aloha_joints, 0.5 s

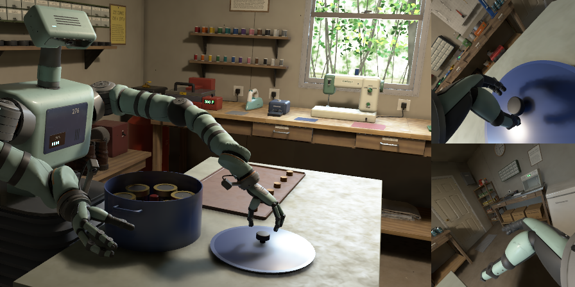R joints 86 94 -103 122 25 -80 -142, 555 -426 208, 92 18 -34, 19 -98 0, 81, tips 13 -10 103, 20 86 105, 5 88 105. L joints 97 21 -101 43 -117 55 -134, 705 61 75, 0 0 -100, -100 -8 0, 56, tips 13 -5 105, 20 -74 105, 5 -74 105. Torso joints 239. Base. Camera 979 -1097 571, -34 91 -23, 93 35 5
[1.688, 0.360, -1.770, 0.754, -2.042, 0.965, -2.334, 0.70, 0.013, -0.005, 0.105, 0.020, -0.074, 0.105, 0.005, -0.074, 0.105, 1.500, 1.644, -1.796, 2.137, 0.437, -1.398, -2.474, 1.00, 0.013, -0.010, 0.103, 0.020, 0.086, 0.105, 0.005, 0.088, 0.105, 0.239, 0.000, 0.000, 0.000]

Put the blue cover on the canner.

[1.632, 0.306, -1.770, 0.666, -2.041, 0.917, -2.342, 0.70, 0.013, -0.005, 0.105, 0.020, -0.074, 0.105, 0.005, -0.074, 0.105, 1.500, 1.645, -1.796, 2.138, 0.437, -1.398, -2.474, 1.00, 0.013, -0.011, 0.103, 0.020, 0.088, 0.105, 0.005, 0.088, 0.105, 0.239, 0.000, 0.000, 0.000]
